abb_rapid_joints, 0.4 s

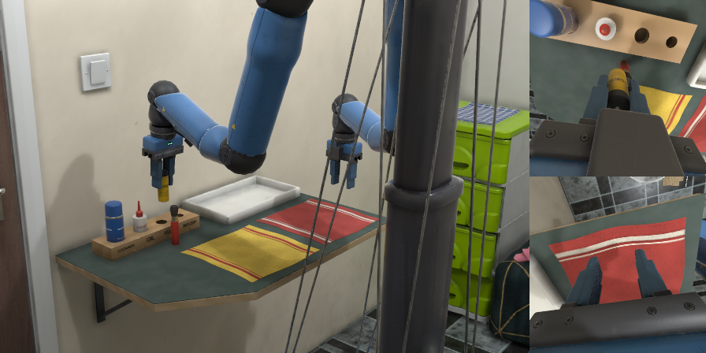R joints 30 -10 108 0 -98 -118, 335 -361 890, 0 0 -100, -100 2 0, 46. L joints -9 15 95 -1 -105 9, 532 150 974, 8 1 -100, 2 -100 -1, 27. Torso joints 805. Base. Camera -780 1238 1547, 63 -71 -31, -75 -66 0
T_ROB_R: MoveAbsJ [29.7,-10.0,108.2,0.1,-98.2,-118.5], vmax, fine, tool0;
T_ROB_R: g_MoveTo 45.6;
T_ROB_L: MoveAbsJ [-8.9,14.6,94.6,-1.2,-104.7,9.4], vmax, fine, tool0;
T_ROB_L: g_MoveTo 26.8;
Set_torso [805.0];
Set_base [0.0,0.0,0.0];

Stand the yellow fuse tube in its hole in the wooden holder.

T_ROB_R: MoveAbsJ [29.7,-10.1,108.3,0.1,-98.3,-118.5], vmax, fine, tool0;
T_ROB_L: MoveAbsJ [-11.9,23.5,75.6,-1.3,-94.3,12.6], vmax, fine, tool0;
T_ROB_L: g_MoveTo 15.8;
Set_base [-0.1,0.1,0.0];
